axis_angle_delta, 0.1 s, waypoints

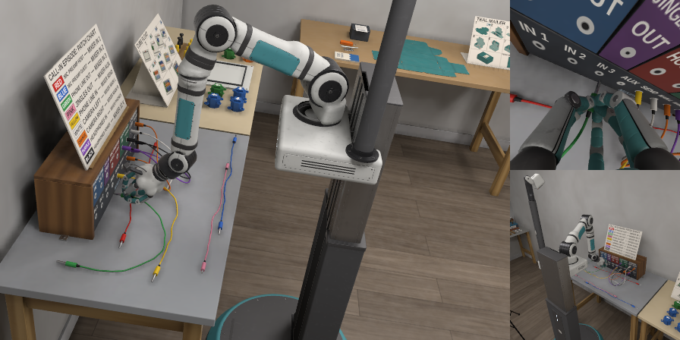R 604 72 77, 68 -14 -72, -41 -89 -22, 2, tips 0 -7 144, 9 -2 144, 2 5 143, -5 14 146, -12 -9 145. Camera 221 1493 1169, 0 -84 -55, -99 -8 13

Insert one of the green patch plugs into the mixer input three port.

position: 0.7 0.0 -0.7; rotation: 0.10 -0.84 0.54 0.1; gripper: 1.4; thumb: 0.0 1.5 -1.1; index: -2.5 0.7 -1.9; middle: -1.2 -1.8 -1.7; ring: 1.4 -2.7 -2.2; little: 2.3 1.4 -1.8
